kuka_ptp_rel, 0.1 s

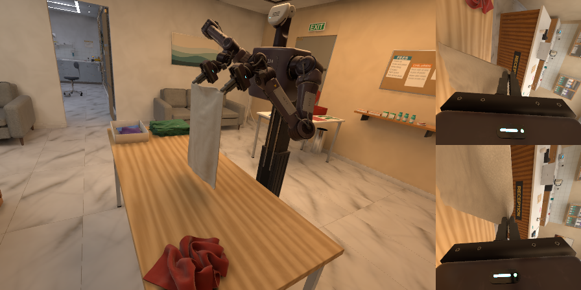R joints 135 37 -116 139 -73 -27 99, 481 -133 1318, 79 0 -61, 61 1 79, 4. L joints 20 23 -30 141 6 -102 121, 483 123 1318, 79 0 -61, 61 0 79, 4. Torso joints 942. Base. Camera 1022 848 1423, -56 -75 -36, -82 56 11

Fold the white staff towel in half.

R: GRIP(0.0)
L: GRIP(1.1)
SET_base({forward -1.6, left -24.9, turn_left -0.67})
